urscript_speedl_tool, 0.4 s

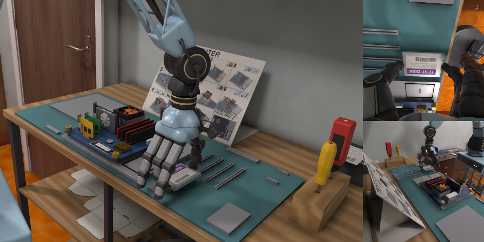R 26 459 760, 0 100 -1, -65 0 -76, 94, tips 0 -61 176, 30 98 175, 0 56 178, -30 95 176. Base. Camera 514, 3 39 92, 100 -8 0

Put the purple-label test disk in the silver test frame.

speedl(in_tool([-0.212, -0.015, -0.006, 0.00, 0.00, 0.00]), a=5)
rq_move(123)
set_thumb([0.000, 0.000, 0.000])
set_index([0.000, 0.000, 0.000])
set_middle([0.000, 0.000, 0.000])
set_ring([0.000, 0.000, 0.000])
set_base([0.000, 0.000, 0.000])
